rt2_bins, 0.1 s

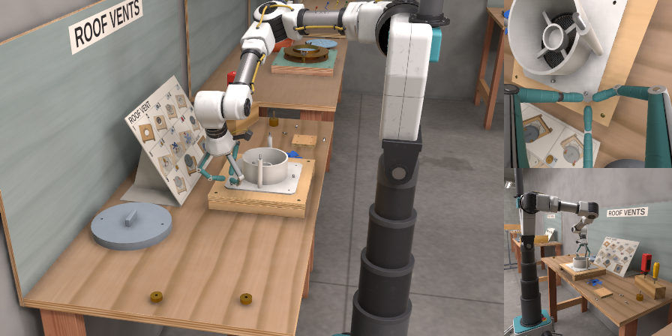R 468 -102 60, -8 -34 -94, 20 91 -35, 19, tips 0 -16 168, 14 8 167, -14 8 168. Base. Camera 67 1377 850, 20 -88 -43, -97 -22 0

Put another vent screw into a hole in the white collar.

0 127 115 139 133 124 116 226 128 128 128 128 128 128 128 128 128 128 128 128
